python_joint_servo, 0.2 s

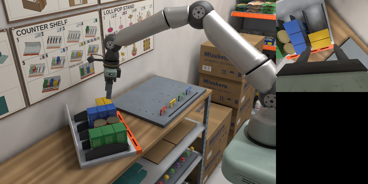R joints 6 48 30 73 -19 57 -23, 680 156 162, 11 14 -98, 73 -68 -2, 73. Torso joints 578. Base. Camera -77 885 688, 56 -69 -45, -79 -61 -3
arm.servo_j([0.104, 0.834, 0.532, 1.275, -0.332, 0.988, -0.409])
arm.gripper.move(0.073)
torso.move(0.578)
base.move(0.000, 0.000, 0.000)

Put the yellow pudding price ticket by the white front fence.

arm.servo_j([0.159, 0.744, 0.491, 1.442, -0.312, 0.902, -0.309])
arm.gripper.move(0.070)
